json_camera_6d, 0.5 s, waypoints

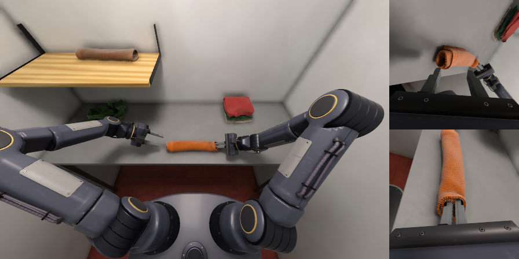R 119 90 734, -76 14 63, -2 -98 19, 4. L -191 57 683, 79 31 53, 54 -77 -35, 52. Base. Head 0 52. Camera 1468, 0 -61 -79
{"right": {"position": [0.119, 0.090, 0.734], "rotation": [-0.648, -0.130, -0.750, -0.021, -0.982, 0.189], "gripper": 0.004}, "left": {"position": [-0.191, 0.057, 0.683], "rotation": [-0.294, -0.559, 0.775, 0.535, -0.768, -0.351], "gripper": 0.052}, "base": [0.000, 0.000, 0.000], "head": [0.000, 0.908]}

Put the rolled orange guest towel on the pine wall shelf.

{"right": {"position": [0.119, 0.090, 0.734], "rotation": [-0.650, -0.132, -0.748, -0.020, -0.981, 0.191], "gripper": 0.000}, "left": {"position": [-0.176, 0.056, 0.679], "rotation": [0.294, -0.939, 0.180, 0.606, 0.038, -0.794], "gripper": 0.061}, "base": [0.000, 0.000, 0.000], "head": [0.002, 0.906]}
